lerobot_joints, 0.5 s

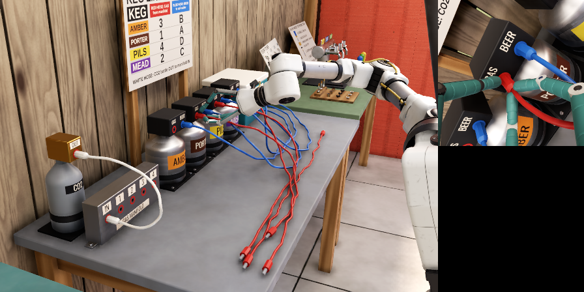R joints 118 58 -89 113 -134 62 64, 782 -205 188, 90 4 -43, -43 -2 -90, 14, tips 0 -22 199, 10 5 194, -6 5 194. Torso joints 157. Base. Camera 34 956 643, 48 -80 -37, -86 -52 0
{"j1.pos": 117.9, "j2.pos": 58.3, "j3.pos": -88.8, "j4.pos": 113.3, "j5.pos": -134.5, "j6.pos": 61.8, "j7.pos": 63.9, "grip.pos": 8, "thumb_x.pos": 0.0, "thumb_y.pos": -21.9, "thumb_z.pos": 199.4, "index_x.pos": 9.9, "index_y.pos": 4.7, "index_z.pos": 193.7, "middle_x.pos": -5.5, "middle_y.pos": 5.1, "middle_z.pos": 193.5, "t1.pos": 157.4, "forward.pos": 0.0, "left.pos": 0.0, "turn_left.pos": 0.0}

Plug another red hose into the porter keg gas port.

{"j1.pos": 116.7, "j2.pos": 59.6, "j3.pos": -88.4, "j4.pos": 114.3, "j5.pos": -137.3, "j6.pos": 59.4, "j7.pos": 64.7, "grip.pos": 11, "thumb_x.pos": 0.0, "thumb_y.pos": -21.7, "thumb_z.pos": 199.4, "index_x.pos": -10.1, "index_y.pos": -5.3, "index_z.pos": 186.7, "middle_x.pos": 13.5, "middle_y.pos": -7.9, "middle_z.pos": 185.6, "t1.pos": 157.3, "forward.pos": -0.1, "left.pos": 0.0, "turn_left.pos": 0.0}
